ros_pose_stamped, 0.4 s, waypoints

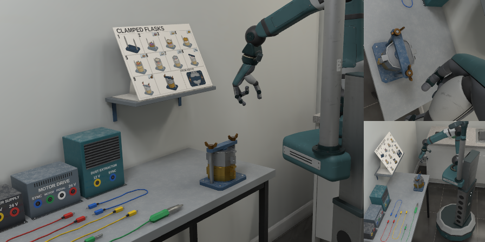R 380 165 315, -15 -40 -90, 56 72 -41, 31, tips 15 15 125, 15 78 125, 6 44 74. Base. Camera -972 971 615, 91 -35 -23, -37 -93 -4
pose: {position: {x: 0.3799, y: 0.1653, z: 0.3152}, orientation: {x: -0.305, y: -0.927, z: 0.218, w: 0.010}}
gripper: {position: 0.0309}
thumb: {thumb_x: 0.0150, thumb_y: 0.0151, thumb_z: 0.1245}
index: {index_x: 0.0147, index_y: 0.0783, index_z: 0.1254}
middle: {middle_x: 0.0064, middle_y: 0.0437, middle_z: 0.0738}
base: {forward: 0.0000, left: 0.0000, turn_left: 0.000}

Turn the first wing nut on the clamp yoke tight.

pose: {position: {x: 0.3810, y: 0.1586, z: 0.3190}, orientation: {x: -0.303, y: -0.925, z: 0.227, w: 0.013}}
thumb: {thumb_x: 0.0148, thumb_y: 0.0152, thumb_z: 0.1246}
middle: {middle_x: 0.0065, middle_y: 0.0438, middle_z: 0.0739}
base: {forward: -0.0001, left: 0.0000, turn_left: 0.001}
